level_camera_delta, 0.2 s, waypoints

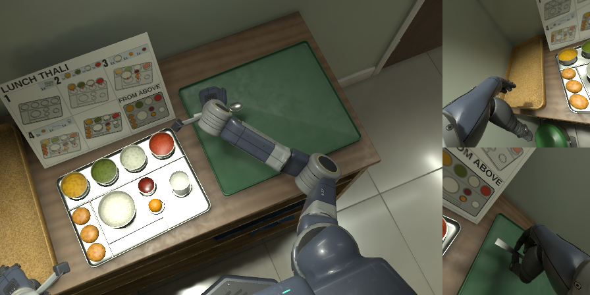R -28 1294 583, 14 99 4, -23 0 97, 0, tips 17 34 107, 19 54 109, 7 44 65, -10 41 58, -22 41 52. L -446 1169 83, 0 100 0, 80 0 -60, 96, tips 15 12 123, 21 -106 124, 4 -106 125, -13 -107 122, -28 -104 102. Base. Camera 1369, 0 94 34, 100 0 0

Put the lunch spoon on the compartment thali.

R495471491500495500501t501507497i501493496m500500499r500500500l500500499 L500500500 B500500500
